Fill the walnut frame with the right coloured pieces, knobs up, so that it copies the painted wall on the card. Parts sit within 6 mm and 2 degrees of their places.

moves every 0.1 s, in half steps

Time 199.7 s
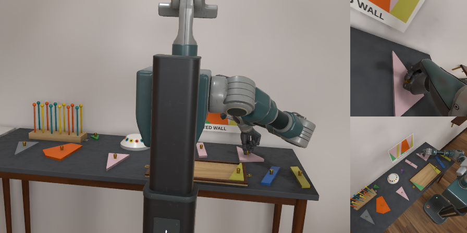C513 R588631663501600500560499580006t515537625i522557624m503558622r491533567l480534561e611578568

hold
Rt499513496
hold
hold
R498488498
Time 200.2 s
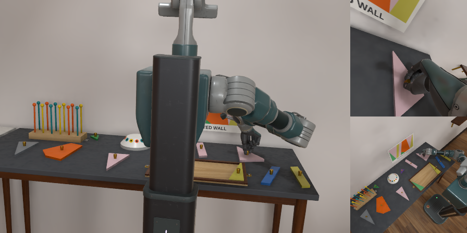C513 R588631663501600500560499580005t514537625i521557624m503558622r491533567l480534561e611578568

R498476498
R498454498
R498438498
R498436498
R498450498500500502500
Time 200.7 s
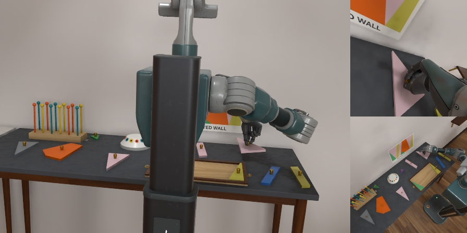C513 R588618663501600501560499580005t514537625i521557624m503558622r491533567l480534561e612574569

R498472498
hold
hold
hold
R494492496500496500500
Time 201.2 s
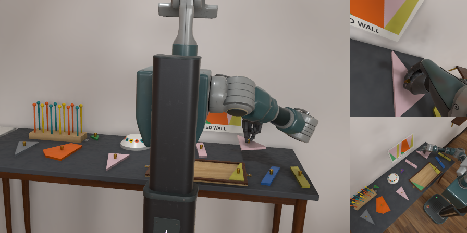C513 R588616663500600501560500580005t514537625i521557624m503558622r491533567l480534561e613573569

R487486493502490500500e508490495
R473488486502476500500e513488487
R456496479500460500500
R436500470500444500500
R423498463500430500500
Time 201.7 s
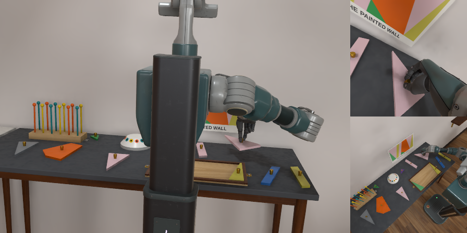C513 R577614658500600501530499595005t514537625i521557624m503558622r491533567l480534561e616572565

R415498460500422502500
R415498458500420504500
R413500458500420504500
R413498460500420502500e504490502
R411498460500418502500e497490514
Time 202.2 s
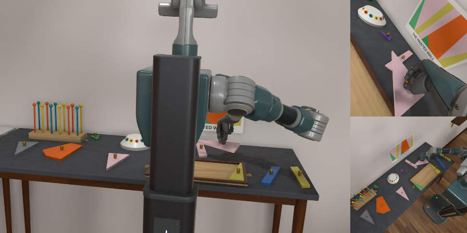C513 R555614647497600500459499591005t514537625i521557624m503558622r491533567l480534561e619570561

R411498460500418502500
R411498460498418504500
R411500458498418502500
R411498460498418502500
R411498460498420502500
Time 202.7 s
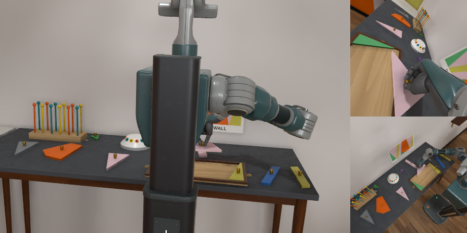C513 R532614637497600496408498540005t514537625i521557624m503558622r491533567l480534561e613571570

R411498460498420502500
R411500458498418500500
R413498458498418500500
R415498460498422500500
R421500463498430500500
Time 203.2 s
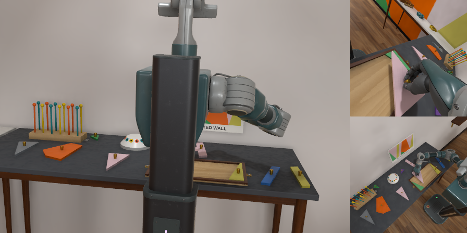C513 R510614626500600493405498469005t514537625i521557624m503558622r491533567l480534561e595575586

R432504469498438500500e423496551
R452516477498456500500
R471528486500474500500
R487530491
R496522496500496500500
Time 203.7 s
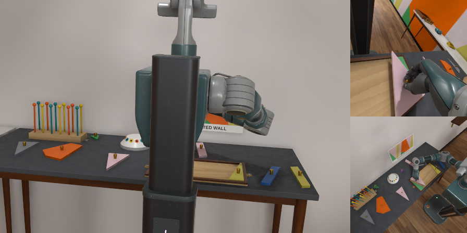C513 R501620622502600492418497443005t514537625i521557624m503558622r491533567l480534561e582576594

R498510500
hold
hold
hold
R496508498502502498500
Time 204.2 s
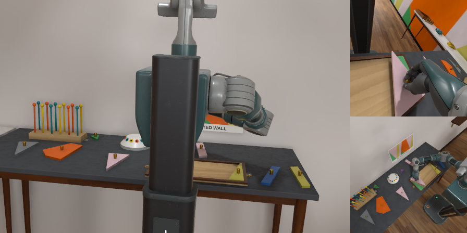C513 R501621622502600492418497443005t514537625i521557624m503558622r491533567l480534561e581577594

R494516498502504498500
R494518496
R496516498502502498500
R496516498
R496518500
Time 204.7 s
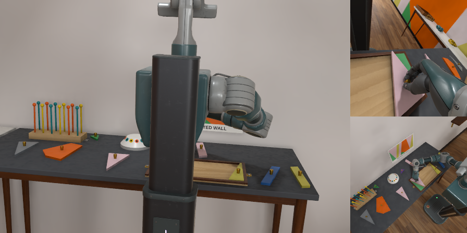C513 R500626622503600493417499444005t514537625i521557624m503558622r491533567l480534561e581578593

R498512502
R498506506
R498502502504500500500
R498502498508500499500
R498504496510500499500
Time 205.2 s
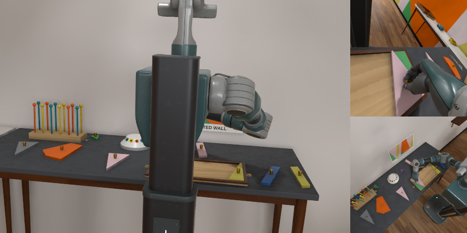C513 R500628623504600497417501444005t514537625i521557624m503558622r491533567l480534561e581579593

R496504496508500497500
R492502495
R490500497
R494502496
hold
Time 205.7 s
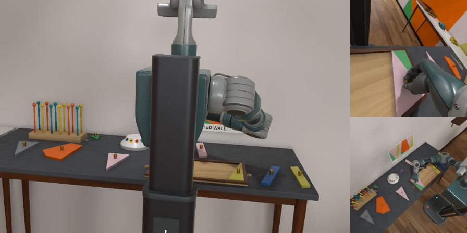C513 R499628623504600499417503444005t514537625i521557624m503558622r491533567l480534561e580579593

R500502496
R498500498
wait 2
Rt502494500i500503500m500503500
Rt505496500i499503500
Rt507497499i499503500m501503500
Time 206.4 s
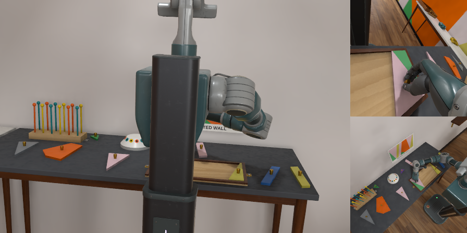C513 R499629623504600499417503444011t516534625i521559624m503560622r491533567l480534561e580580592

R498500498t503494500i499503500m501503500
Rt498493500i500503500m500504500
Rt495493500i500504500m500505502
Rt496497500i501506502m500503502
Ri501504501
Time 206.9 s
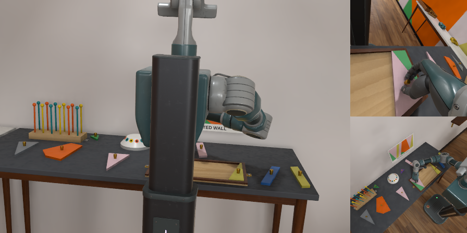C513 R499629623504600499417503444023t516526625i521564624m504565624r491533567l480534561e580580592

Ri500502501m500500501
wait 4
R500500498
hold
hold
R498500500
hold
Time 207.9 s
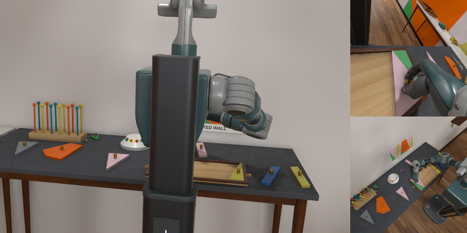C513 R499629623504600499417503444026t515526625i521567625m504566625r491533567l480534561e581580592

R498498498
R498490498
R498478498
R490460499500504500500
R476450502500508502500
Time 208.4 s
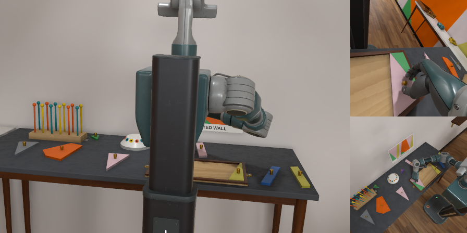C513 R498623623504600499416503446026t515526625i521567625m504566625r491533567l480534561e581578593

R450460505500520502500e479484517
R424480509500530502500e465492518
R401494513500540502500
R383498516502548504500
R375498517502552504500
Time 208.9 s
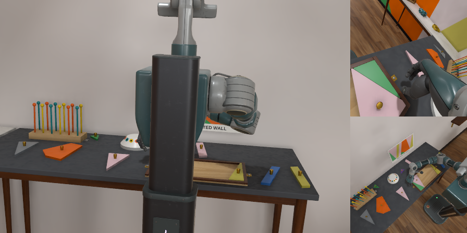C513 R478619626502600498404502472026t515526625i521567625m504566625r491533567l480534561e570577598

R373498517502552504500
R375500517502552504500
R381500514502550504500e417484516
R399504511502542504500e429466519
R420508509504532504500e443458518
